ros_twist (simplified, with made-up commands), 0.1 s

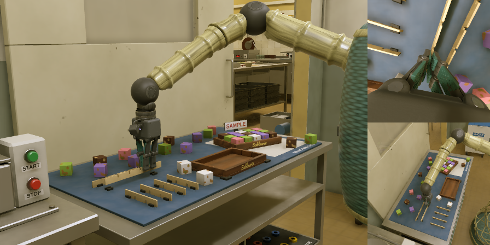R 748 151 52, 0 0 -100, 99 -16 0, 3. Camera -28 1115 427, 54 -82 -19, -84 -55 -2

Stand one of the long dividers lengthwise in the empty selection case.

twist: {linear: {x: -0.135, y: -0.191, z: 0.089}, angular: {x: 0.00, y: 0.00, z: 0.00}}
gripper: {position: 0.000}
